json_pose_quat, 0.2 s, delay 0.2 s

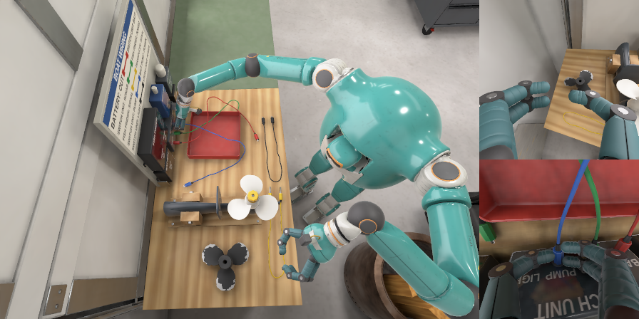R 563 -562 40, 36 -6 -93, 49 86 13, 8, tips 0 -14 129, 12 11 130, -12 12 131. L 565 161 358, 77 -9 -63, -32 -92 -25, 25, tips 0 22 129, 12 -21 130, -12 -21 130. Base. Camera 663 127 1063, -21 -34 -92, -83 55 -1
{"right": {"position": [0.563, -0.562, 0.040], "rotation": [0.183, 0.264, 0.947, 0.017], "gripper": 0.008, "thumb": [0.000, -0.014, 0.129], "index": [0.012, 0.011, 0.130], "middle": [-0.012, 0.012, 0.131]}, "left": {"position": [0.565, 0.161, 0.358], "rotation": [0.043, -0.881, 0.200, -0.427], "gripper": 0.025, "thumb": [0.000, 0.022, 0.129], "index": [0.012, -0.021, 0.130], "middle": [-0.012, -0.021, 0.130]}, "base": [0.000, 0.000, 0.000]}

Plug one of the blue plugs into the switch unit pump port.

{"right": {"position": [0.567, -0.564, 0.042], "rotation": [0.185, 0.264, 0.946, 0.018], "gripper": 0.013, "thumb": [0.000, -0.018, 0.129], "index": [0.012, 0.014, 0.130], "middle": [-0.012, 0.015, 0.131]}, "left": {"position": [0.566, 0.161, 0.357], "rotation": [0.043, -0.881, 0.200, -0.426], "gripper": 0.026, "thumb": [0.000, 0.021, 0.129]}}
